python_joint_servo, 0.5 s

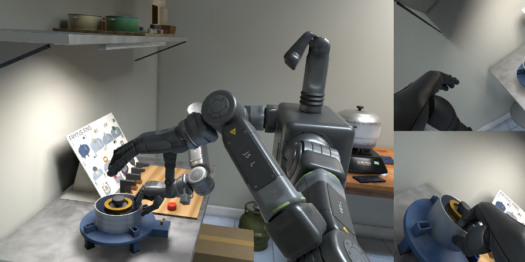R joints 88 4 -117 105 18 -92 119, 474 58 960, 47 -1 -88, 88 1 47, 0, tips 16 40 124, 23 53 125, 7 53 125, -10 43 56, -22 42 51. L joints 12 81 28 133 75 -83 38, 372 363 1222, 30 0 -95, -95 0 -30, 96, tips 15 12 123, 21 -106 124, 4 -106 125, -13 -107 122, -28 -104 102. Torso joints 359. Base. Camera 182 963 1510, 13 -95 -28, -99 -16 5
right.servo_j([1.532, 0.066, -2.043, 1.840, 0.315, -1.597, 2.069])
right.gripper.move(0.000)
right.move_thumb(0.016, 0.040, 0.124)
right.move_index(0.023, 0.053, 0.125)
right.move_middle(0.007, 0.053, 0.125)
right.move_ring(-0.010, 0.043, 0.056)
right.move_little(-0.022, 0.042, 0.051)
left.servo_j([0.202, 1.410, 0.490, 2.323, 1.301, -1.457, 0.670])
left.gripper.move(0.096)
left.move_thumb(0.015, 0.012, 0.123)
left.move_index(0.021, -0.106, 0.124)
left.move_middle(0.004, -0.106, 0.125)
left.move_ring(-0.013, -0.107, 0.122)
left.move_little(-0.028, -0.104, 0.102)
torso.move(0.359)
base.move(0.000, 0.000, 0.000)

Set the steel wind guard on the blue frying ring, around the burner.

right.servo_j([1.541, 0.064, -2.030, 1.859, 0.335, -1.626, 2.060])
right.move_thumb(0.015, 0.039, 0.124)
right.move_index(0.023, 0.054, 0.125)
right.move_middle(0.007, 0.054, 0.125)
right.move_ring(-0.010, 0.042, 0.056)
right.move_little(-0.021, 0.041, 0.052)
left.servo_j([0.203, 1.410, 0.491, 2.324, 1.301, -1.458, 0.671])
